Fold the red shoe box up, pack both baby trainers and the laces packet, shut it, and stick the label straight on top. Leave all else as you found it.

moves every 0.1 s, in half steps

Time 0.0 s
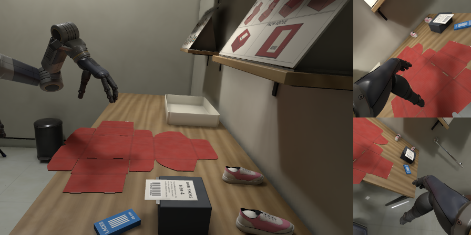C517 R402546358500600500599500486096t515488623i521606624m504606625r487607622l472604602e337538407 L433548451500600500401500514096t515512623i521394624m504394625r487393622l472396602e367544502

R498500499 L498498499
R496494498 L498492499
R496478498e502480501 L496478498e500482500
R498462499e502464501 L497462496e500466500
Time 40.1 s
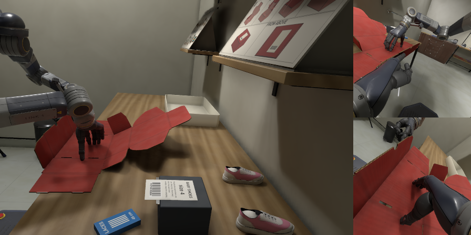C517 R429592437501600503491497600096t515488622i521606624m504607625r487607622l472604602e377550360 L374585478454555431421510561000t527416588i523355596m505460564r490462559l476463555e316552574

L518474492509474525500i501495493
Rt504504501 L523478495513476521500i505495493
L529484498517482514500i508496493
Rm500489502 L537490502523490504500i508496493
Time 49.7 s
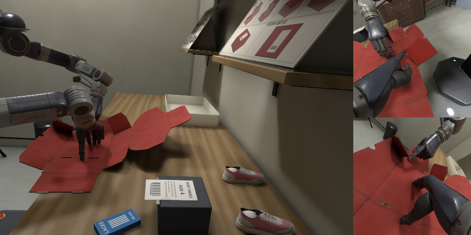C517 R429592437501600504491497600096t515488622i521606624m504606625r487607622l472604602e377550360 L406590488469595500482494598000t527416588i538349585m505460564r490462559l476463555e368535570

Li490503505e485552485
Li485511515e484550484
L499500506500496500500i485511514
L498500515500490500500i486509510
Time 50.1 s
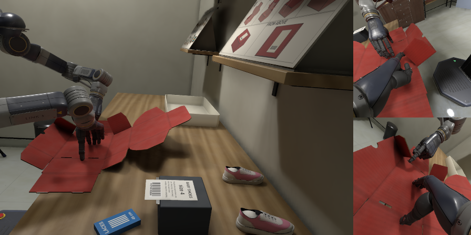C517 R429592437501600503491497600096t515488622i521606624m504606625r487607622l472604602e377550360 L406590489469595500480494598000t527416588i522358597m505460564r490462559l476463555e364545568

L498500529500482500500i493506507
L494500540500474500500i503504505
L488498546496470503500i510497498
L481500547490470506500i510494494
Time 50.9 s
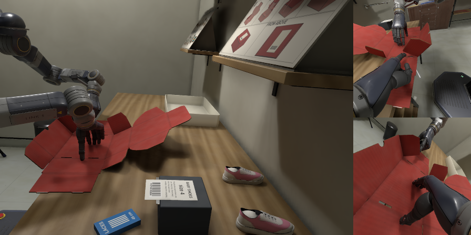C517 R429592437501600503491497600096t515487622i521606624m504606625r487607622l472604602e377550360 L398590504465590475447503585000t527416588i526357598m505460564r490462559l476463555e333553574

L456510530475482516500
L453514527473486520500i500501500e430522482
L450518525473488520500e437518481
L450520525473490520500
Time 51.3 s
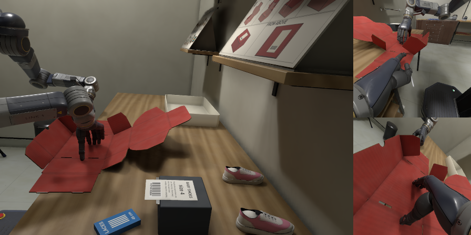C517 R429592437501600503491497600096t515487622i521606624m504606625r487607622l472604602e377550360 L387592510459578453436512576000t527416588i527357597m505460564r490462559l476463555e317558570

Rm499489502 L448520524471490520500
L448522524472490521500l501499500
L451526523473490520500
L456530522474492518500l500500499
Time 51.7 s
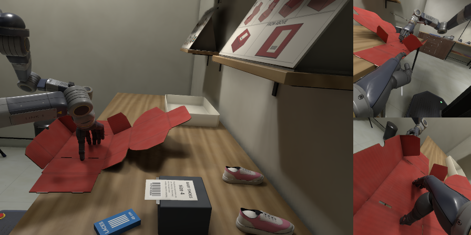C517 R429592437501600503491497600096t515487622i521606624m504606625r487607622l472604602e377550360 L376596515454559434428517567000t527416588i527357597m505460564r490462559l477463555e306563563

L470540518475494512500l499500500
L485552515478496506500
L507554513483500502500
L530544512488500500500
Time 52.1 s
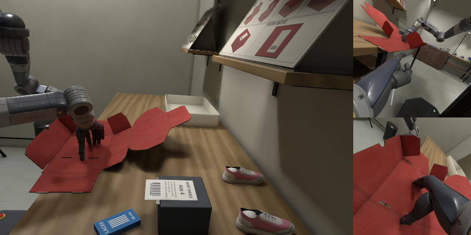C517 R429592437501600503491497600096t515488622i521606624m504606625r487607622l472604602e377550360 L371607519453541422423525559000t527416588i527357597m505460564r490462558l476463555e308567559

L547526510
L557510509498500499500
L549502506
L534498505
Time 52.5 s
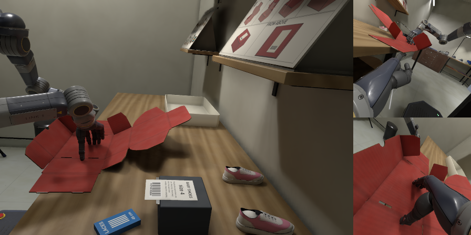C517 R429592437501600503491497600096t515487622i521606624m504606625r487607622l472604602e377550360 L381610522453539421423527558000t527416588i527357596m505460564r490462559l476463555e321568561

L517486502502500501500
L505472498504500502500
L503452495506500501500e479486513
L504436493509500500500e474480518
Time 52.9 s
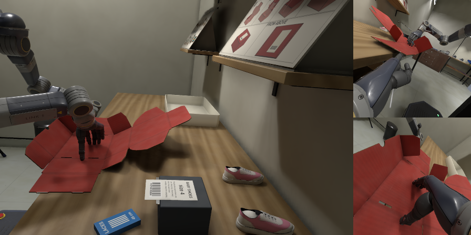C517 R429592437501600503491497600096t515487622i521606624m504606625r487607622l472604602e377550360 L384604522453540422423525559000t527416588i527357597m505460564r490462559l476463555e320567563

L508424486510500499500i499500501e477480517
L513420480511500497500i499502503e483480518
L520424468515500494500i500502504e494480519
L527430455516500491500i502500500
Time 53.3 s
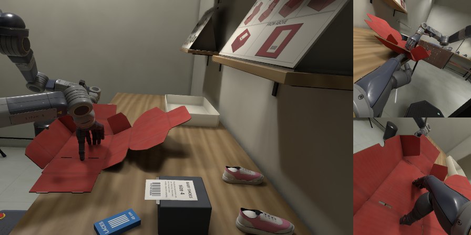C517 R429592437501600503491497600096t515487622i521606624m504606625r487607622l472604602e377550360 L387588518454549426424521562000t527416588i525360601m505460564r490462559l476463555e317562567

L530442441517502489500i504496496
L532454433520502488500i505492491
L533464432521502487500i505491488e539484517
L531472435520502488500i502495493e545480518
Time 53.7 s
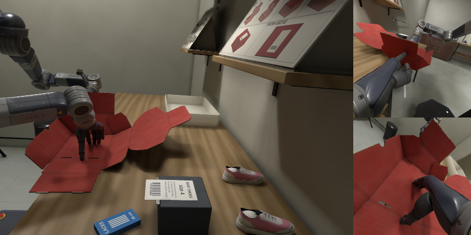C517 R429592437501600503491497600096t515487622i521606624m504606625r487607622l472604602e377550360 L394577505457564436427517566000t527416588i529354594m505460564r490462558l476463555e323558571

L525472450517500489500i499495493e540478518
L516470470516500491500i496496493
Rm500489503 L508466490516500493500i495497495
L503460504514500496500i496498496
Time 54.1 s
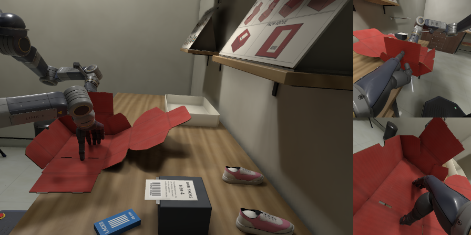C517 R429592437501600503491497600096t515487622i521606624m504606625r487607622l472604602e377550360 L397572498461573444428514568000t527416588i527350588m505460564r490462559l476463555e331553575

L500458512514500496500i499499498
L499458513515500497500i503500500
L499460513518500496500i507500500
L499458513522502494500i509500500e519442524
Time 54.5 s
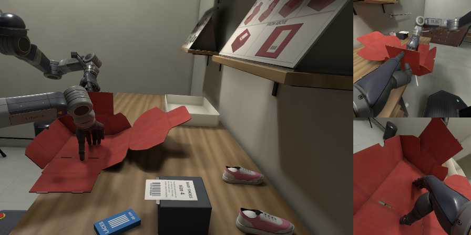C517 R429592437501600504491497600096t515487622i521606624m504606625r487607622l472604602e377550360 L398563502464580453428508569000t527416588i525351590m505460564r490462559l476463555e333544579

L500458516527504492500i509501501
Rm499489502 L502458517532504492500i505503503
L501458519534504492500i498503505
L504458518534506492500i494501502
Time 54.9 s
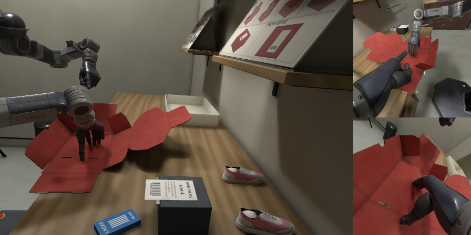C517 R429592437501600504491497600096t515487622i521606624m504606625r487607622l472604602e377550360 L398553507469592476430495572000t527416588i533355595m505460564r490462559l476463555e339529584

R497522494 L512462511533506493500i494499500
R497520494 L521464503535506494500e555418496
R496512495e499504502 L534466492534508496500i498500500e570412484
R496502495e501496498 L544468483533508498500i499502502
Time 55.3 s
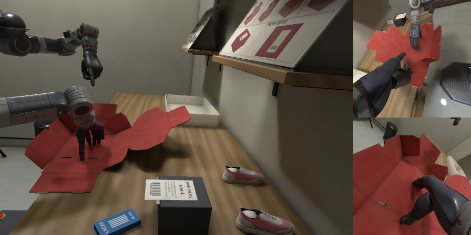C517 R429591437501600503491497600096t516488622i521606624m504606625r487607622l472604602e377550360 L403545509472596502434479572000t527416588i527355595m505460564r490462558l476463555e351511583

R496482495e506486494 L546470479533508498500
R496458495t501501500 L541472479529508498500e575452455
R496430498t498497500m500504499 L529478484522506498500e558472461
R497414496t497497500m501509498 L519486490515504497500
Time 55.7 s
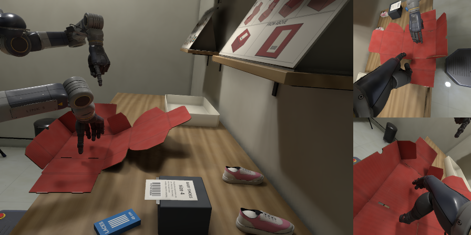C517 R429583436500600502492498600096t518490623i521606624m503597627r487607622l472604602e379545358 L413539506474593524437464569000t527416588i527357597m505460564r490462558l476463555e366499574

R502418483504504505500t497498500m501509498 L506494497508502498500
R508434465509508509500t498499500 L500498500
R517456441513514514500
R524474420517518519500e478498479
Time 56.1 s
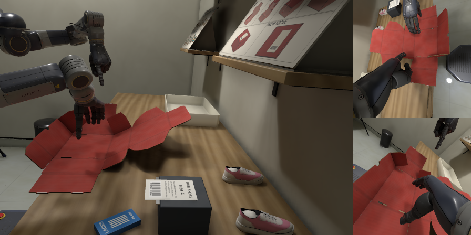C517 R431568429494600508498492600096t515488623i521606624m504606625r487607622l472604602e379541355 L414538506475593528438462568000t527416588i527357597m505460564r490462559l476463555e368497573

R525484409521518521500e477500480
R526488407522520521500e483500486
R526490407522520521500e489498491
R528488408521520521500e498492495
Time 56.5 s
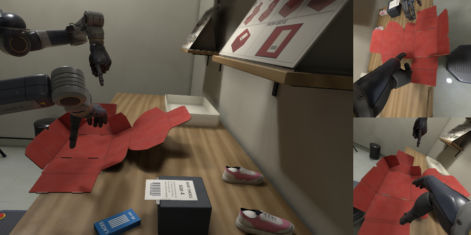C517 R437565409481594527515476596096t515488623i521606624m504606625r487607622l472604602e374541352 L414538506475593528438463569000t527416588i527357597m505460564r490462559l476463555e368497573

R526488412519518520500e505488498
R522490419517518519500e513484501
R516494438513514514500
R511496460509508509500
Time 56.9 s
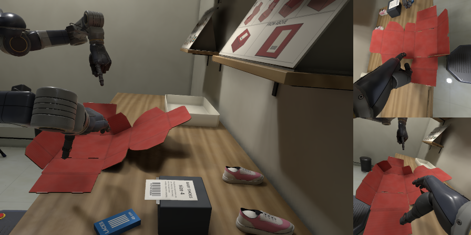C517 R441563393474587541530467589096t515488623i521606624m504606625r487607622l472604602e375538351 L414538506475593528438463569000t527416588i527357597m505460564r490462559l476463555e368497573

R503498481
R500498496499502502500
hold
hold
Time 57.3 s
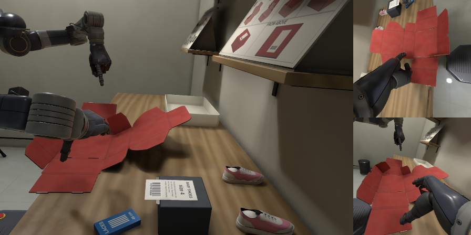C517 R443562390472585544534466588096t515488623i521606624m504606625r487607622l472604602e376537352 L414538506475593528438463569000t527416588i527357597m505460564r490462558l476463555e368497573

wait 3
L496500503
hold
R496498503
hold
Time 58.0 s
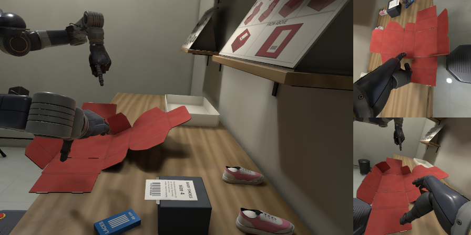C517 R442562390472585544534466588096t515488623i521606624m504606625r487607622l472604602e376537352 L414538506475593528438463569000t527416588i527357597m505460564r490462559l476463555e368497573

hold
Le505510498
Le510528499
Le517540494
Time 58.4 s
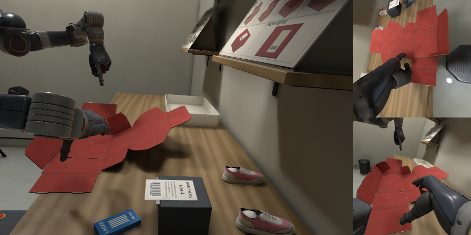C517 R442562390472585544534466588096t515488623i521606624m504606625r487607622l472604602e376538352 L414538506475593528438463569000t527416588i527357597m505460564r490462558l476463555e369500573

Le515534494
hold
hold
hold
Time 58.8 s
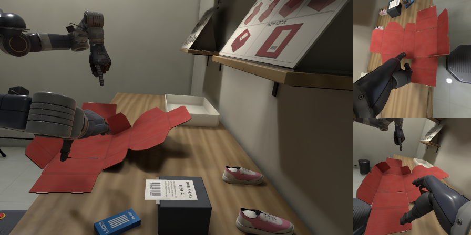C517 R442562390472585544534466588096t515488623i521606624m504606625r487607622l472604602e376538352 L414538506475593528437463569000t527416588i527357597m505460564r490462559l476463555e371504572

B497496504
B489488513
B479476524
B471466534
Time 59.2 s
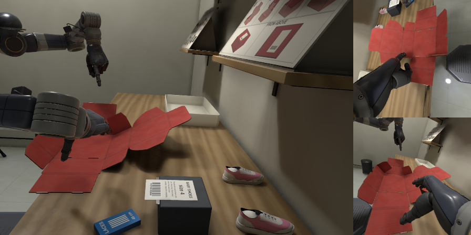C517 R442563391470585543532467589096t515488623i521606624m504606625r487607622l472604602e376538348 L410539506474593527436463567000t527416588i527357597m505460564r490462559l476463555e362504569

B467459540
B465458542
B467461539
B473467533
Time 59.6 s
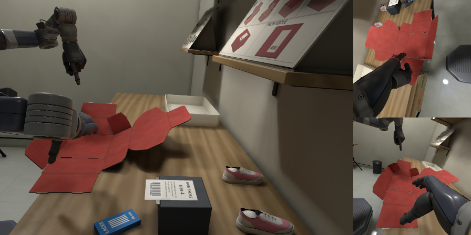C517 R435562386465585539519466592096t515488623i521606624m504606625r487607622l472604602e376538338 L388538496471593524427463557000t527416588i527357597m505460564r490462559l476463555e335504555

B482477524
B491489512
hold
hold
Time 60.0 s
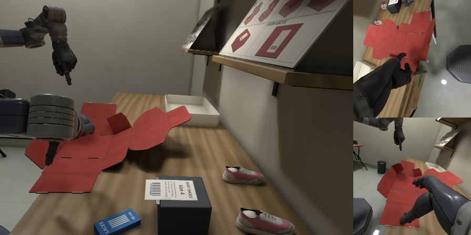C517 R434562385463585537515466593096t515488623i521606624m504606625r487607622l472604602e377537335 L382538493470593522425462554000t527416588i527357597m505460564r490462558l476463555e326504549

hold
hold
hold
hold
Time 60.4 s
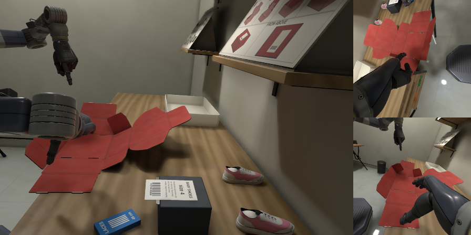C517 R434562386464585537515466593096t515488623i521606624m504606625r487607622l472604602e377538335 L382538494470593522425463554000t527416588i527357597m505460564r490462559l476463555e326504550

hold
hold
R499498502500504504500 L510504494502502501500
R502498501500508509500 L524510486504504505500
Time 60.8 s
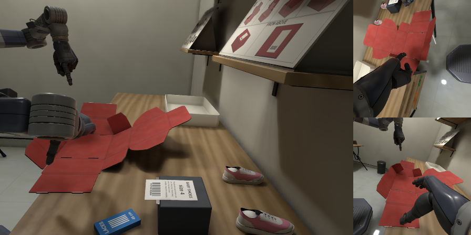C517 R434562386463585538517466593096t515488623i521606624m504606625r487607622l472604602e377538335 L383539493469592523425462554000t527416588i527357597m505460564r490462559l476463555e327504549

R506500501500512516500 L546518475507504508500
R510502503501516523500 L566526468509506512500
R511502504500518525500 L577532460511508513500
R511502504499520527500 L578538458511508513500
